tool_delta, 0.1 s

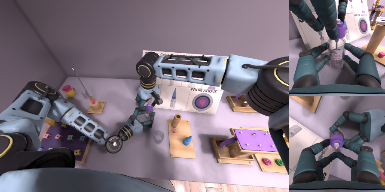R 14 451 305, 0 100 0, -85 -1 -52, 24, tips 19 -20 130, 19 20 130, -19 5 126, -19 -5 126. L 22 512 287, 68 15 72, 73 0 -68, 33, tips 18 24 131, 19 -25 131, -19 -26 131, -19 25 131. Base. Head 17 52. Camera 559, 0 79 62, 100 0 0

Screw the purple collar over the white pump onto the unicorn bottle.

R504488500500500581485t500528486i500458474m500474481r500526481 L499499500500499500485t500481494i499531488m499534484r499467485 B500500500
